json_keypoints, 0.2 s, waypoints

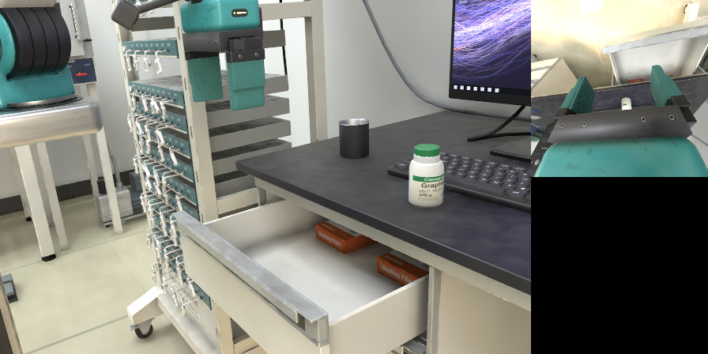R 389 -459 1018, -1 0 -100, 0 100 0, 89. Camera 135 -956 1093, 49 82 -31, 84 -53 -8
{"arm": {"points": [389.5, -459.6, 1138.5, 388.5, -513.7, 1018.4, 388.7, -405.1, 1018.6]}}

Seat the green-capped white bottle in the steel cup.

{"arm": {"points": [446.7, -464.2, 1132.4, 446.5, -516.5, 1012.6, 446.6, -412.9, 1012.1]}}
